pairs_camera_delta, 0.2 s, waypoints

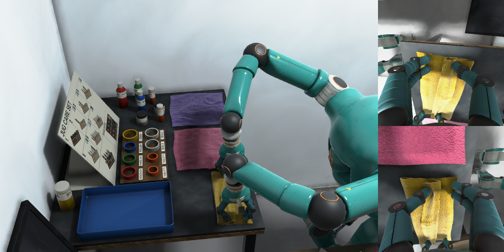R 162 174 1538, 9 79 61, 99 -13 2, 41, tips 0 -30 146, 12 28 147, -12 28 147. L 158 301 1376, 9 78 62, -99 14 -3, 42, tips 0 30 145, 12 -28 146, -12 -28 147. Base. Camera 1110, -3 -79 -61

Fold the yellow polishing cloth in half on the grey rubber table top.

R: position x=+5 y=+0 z=+1 rotation rx=+0.0 ry=+0.0 rz=+0.0 grip=-1 thumb thumb_x=+0 thumb_y=+0 thumb_z=+0 index index_x=+0 index_y=+0 index_z=+0 middle middle_x=+0 middle_y=+1 middle_z=+1 | L: position x=+8 y=+0 z=+1 rotation rx=+0.0 ry=+0.2 rz=-0.2 grip=-1 thumb thumb_x=+0 thumb_y=-2 thumb_z=+0 index index_x=+0 index_y=-1 index_z=+0 middle middle_x=+0 middle_y=+0 middle_z=+0 | base forward=+0 left=+0 turn_left=+0.0
